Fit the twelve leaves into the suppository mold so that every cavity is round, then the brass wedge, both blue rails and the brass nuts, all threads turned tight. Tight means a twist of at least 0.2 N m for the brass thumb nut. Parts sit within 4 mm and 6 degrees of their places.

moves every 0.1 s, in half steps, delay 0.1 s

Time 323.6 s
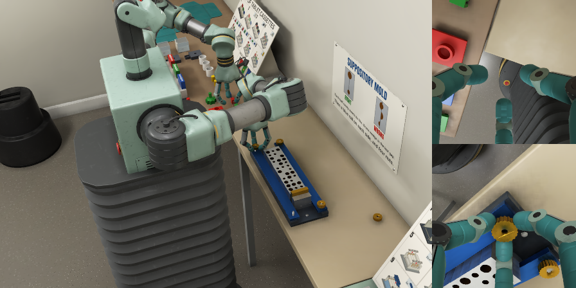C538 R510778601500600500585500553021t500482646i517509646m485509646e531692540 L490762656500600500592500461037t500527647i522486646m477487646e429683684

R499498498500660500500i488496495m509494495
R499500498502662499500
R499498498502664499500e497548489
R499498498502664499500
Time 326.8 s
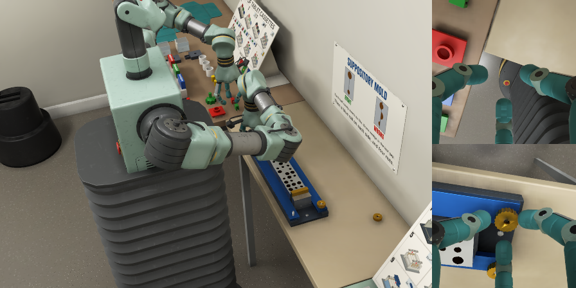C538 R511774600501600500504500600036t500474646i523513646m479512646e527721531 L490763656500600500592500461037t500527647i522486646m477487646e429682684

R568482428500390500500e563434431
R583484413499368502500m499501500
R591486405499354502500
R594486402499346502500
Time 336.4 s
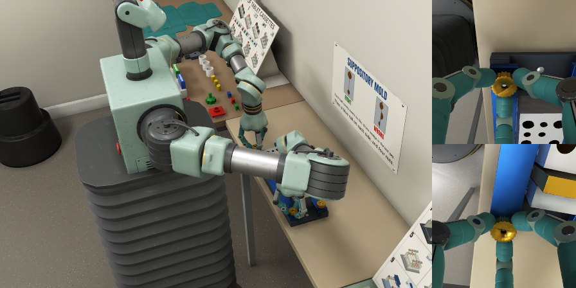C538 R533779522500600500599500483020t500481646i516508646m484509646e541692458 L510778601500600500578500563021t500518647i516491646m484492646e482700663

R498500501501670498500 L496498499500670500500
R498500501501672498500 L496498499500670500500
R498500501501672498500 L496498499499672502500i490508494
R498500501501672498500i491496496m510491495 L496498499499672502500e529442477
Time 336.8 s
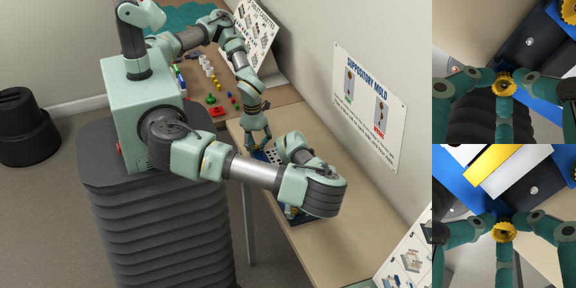C538 R533779522500600500549500413020t500482646i516508646m484510646e539700455 L510778601500600500598500479021t500518647i516491647m484491646e486691661

R498498501501672498500 L496498499500672500500
R498498501502672499500 L498498501500670500500
R498500501502672499500 L498498501500670500500
R498500501502670501500 L498498501500670500500e529440465
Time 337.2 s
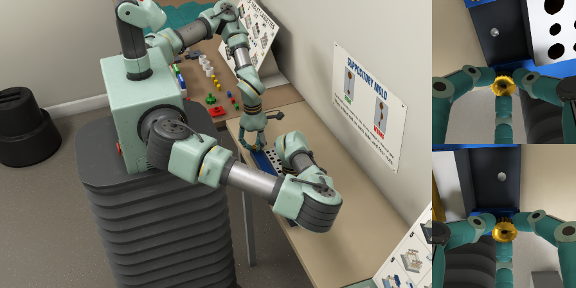C538 R533779522500600500452500412021t500482646i516509646m484510646e535711452 L510778601500600500534500406021t500518647i517492647m485491646e491680657

R499500502500670500500 L498498499500672500500
R499500502500670500500 L498498499500672500500
R499498502500672500500 L498498499500672500500
R499498502501672498500 L498498501500670500500e533440443
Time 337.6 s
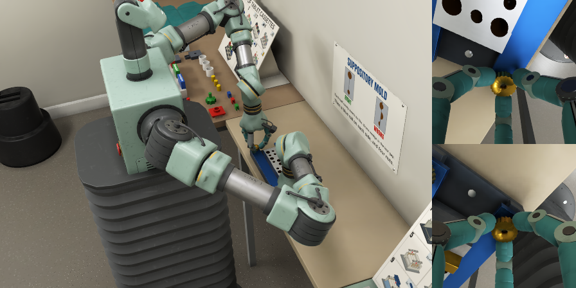C538 R533779522500600500404500471020t500482646i516509646m484509646e532717452 L510778601500600500458500409021t500518647i517491646m485490646e495673652

R499500502501672498500 L498498501500670500500e530448446
R499500502501672498500t500507497i489496495 L498496501500670500500e519464462
R499500502500672500500e474550509 L498496499500648500500t500495498i494504497m505504498e509484482
R499500502500672500500 L496496499500602500500t500499500i500501500m501500500e501500498
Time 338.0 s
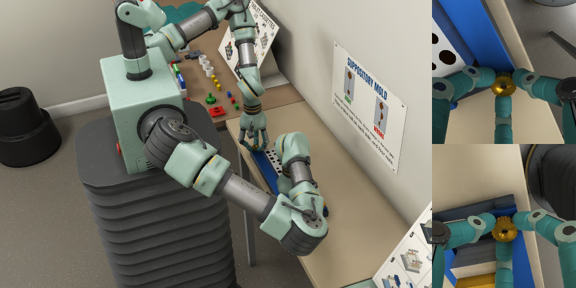C538 R533778522500600500425500566020t500482646i517508646m487512646e527728452 L510778601500600500401500487021t500518647i516491646m484491646e499664644

R500502500500672500500t500508496i488498495m505488495e492520506 L498492499500534500500t500501500i501500500m499499500e488524528
R500500500500672500500e499506504 L498490499500454500500t500503500i503499500m499498500e462572568
R500498500500648500500t500505498i494498498m504495498e501498502 L498488499500392500500t500503499i503499499m498498499e446602588
R500496500500602500500t500501500i500499500m501500500 L498490501500352500500e446602578
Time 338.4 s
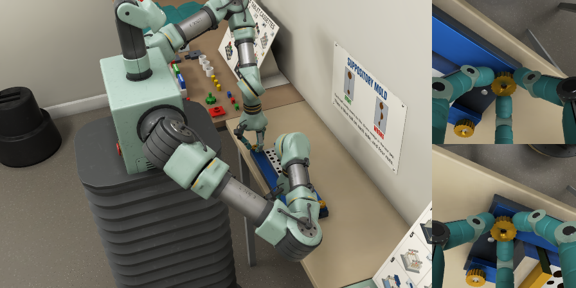C538 R533779522500600500494500600020t500481646i516509646m485509646e526730453 L510778601500600500401500511025t500520647i517490647m482489647e497667648

R500492500500532500500t500499500i502500500m500501500 L496494505500336500500i502499500e454588558
R498488499500452500500t500498500i503501500m498502500 L497496503500332500500t500501500
R498484499500390500500i502502500e535436495 L498498501500330500500
R498486499500354500500t500499500e538424496 L498498499500330500500
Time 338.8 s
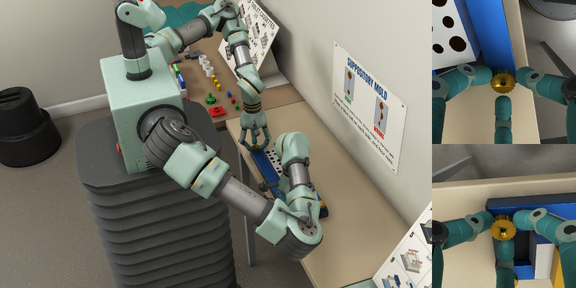C538 R533778522500600500527500596024t500479646i518509646m485511646e526729453 L509777601500600500423500436029t500522646i520489646m481488646e490682658

R498490499500338500500e537424496 L498498499502328501500m499500500
R496496499500332500500 L498498501502328501500
R496496499500330500500m498500500 L498498501502328501500t500501500
R496498499500330500500i500501500m497500500 L498498499501330498500
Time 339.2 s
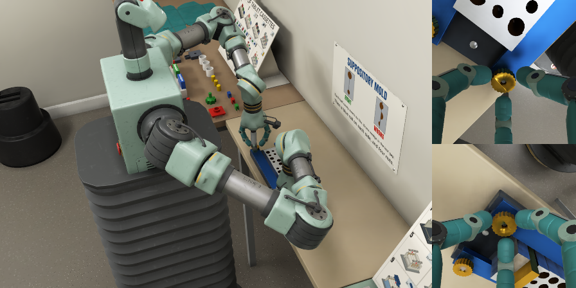C538 R533777522500600500441500581027t500478646i519510646m483512646e533716452 L510777601499600500513500401030t500522646i520489646m480488646e485693662

R498496499500330500500t500499500 L498498499501330498500i500499500
R498498499500330500500 L498498499501330498500
R498496499500330500500 L498498499500328500500
R498498499498330499500 L496498499500328500500
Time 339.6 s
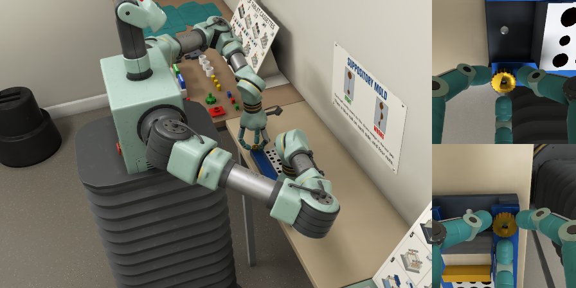C538 R533777522500600500401500516029t500478646i519511646m481512646e535710452 L510777601500600500579500438031t500523646i520489646m480488646e482699663

R498496499498328499500 L496498499500328500500
R498498499500328500500 L498498499500328500500
R498498499500328500500 L498498501500330500500
R498498499500330500500e518440518 L498498501502330501500
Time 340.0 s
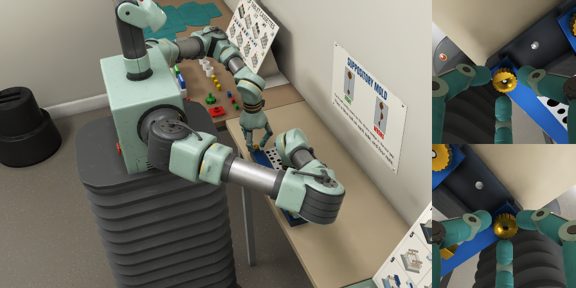C538 R533777522500600500426500433029t500477646i519511646m481512646e538701454 L509777601500600500597500524031t500523646i520488646m480488646e478708664

R498496499500332500500 L498498501502332501500
R498496499500336500500e514448523 L498498499502336501500
R498496499500338500500 L498498499500338500500
R498498499500338500500 L498498499500336500500
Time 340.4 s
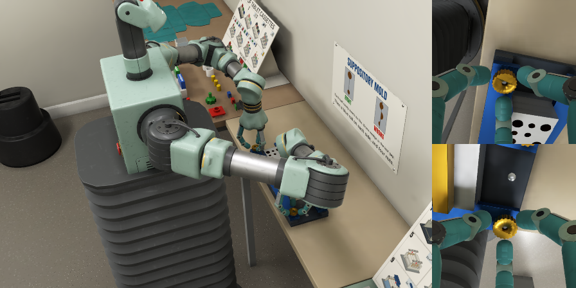C538 R533777522500600500505500400029t500477646i519511646m481512646e541693457 L509777602499600500543500590031t500523646i520488646m480488646e475717662

R498498499498334499500 L498500499500334500500
R498498499498332499500 L499502498500332500500
R499498498498330499500 L498506499502344501500t500496500i496502500m503502500e483550479
R499496498499330502500 L496506499502388501500
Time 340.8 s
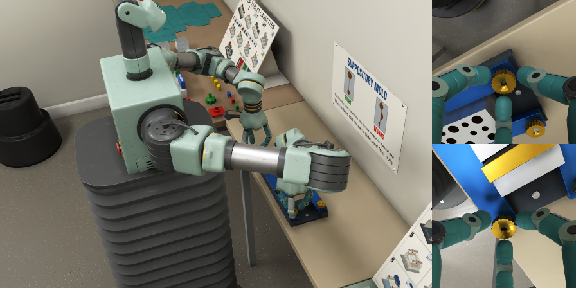C538 R533777522501600500579500439029t500477646i519511646m481512646e543685461 L510777602500600500460500592031t500523646i520488646m480488646e471726660

R498498499499330502500 L498506499t500496500i496502500
R498502499500330500500 Lt500496500i496503500m503502500
R498506499500344500500t500504500i496498500m504497500 Lt500496500i501500500m499500500
R498506499500388500500 Lt500499499i498501499m501501499
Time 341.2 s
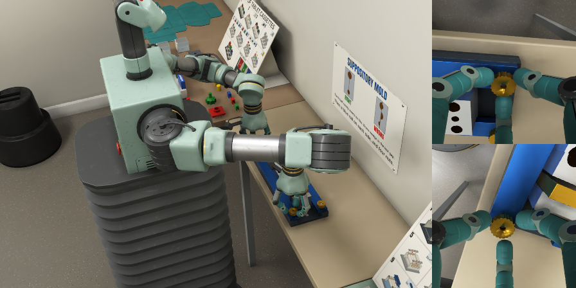C538 R533777522500600500597500524029t500477646i519511646m481512646e544677466 L509778601499600500422499563024t500519646i517490647m482489646e470730658

R498504499t500504500e502496515 Lt500496498i494503497m506504497
R498502499500472500500t500499500i496498500e501504504 L498498499t500493496i489506494m510506495
Ri496498500m499500500 Li489507494m511506495
Ri498499500 Lt500493497
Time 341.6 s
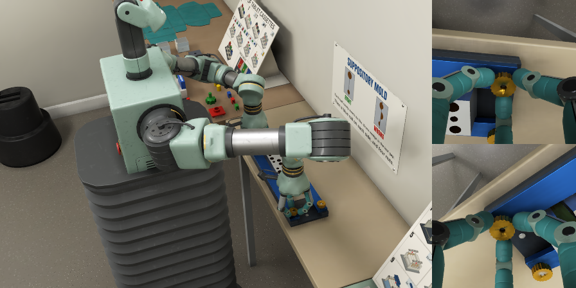C538 R533778522500600500575500566023t500479647i516509646m483510647e545674469 L509778601499600500421499562022t500518646i516491646m483490646e470730658

Rt500505498i497498498m504497498 Li490506495
Rt500508497i494496496m508495496 Lm509506496
Rt500506498i496497497m506497497
R499498498500516500500t500506498i494496497m507496497e499514489 L498498499501514498500
R498498499500560500500t500507498i493496497 L498498499501558498500
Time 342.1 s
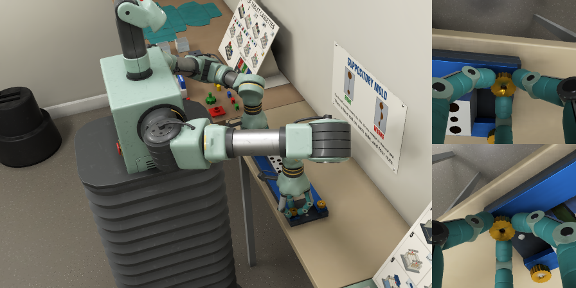C538 R533778522500600500574500567021t500480646i515509646m484509646e545675469 L509778601499600500422499562021t500518646i516491646m484490646e470730658

R498498499500608500500i493495496m507495497 L498496499500606500500e521448521
R498496499500644500500i492496496 L498496499500644500500
R498496499500662500500m507493496 L498496499500662500500
R498498499500668500500 L498498499498668499500
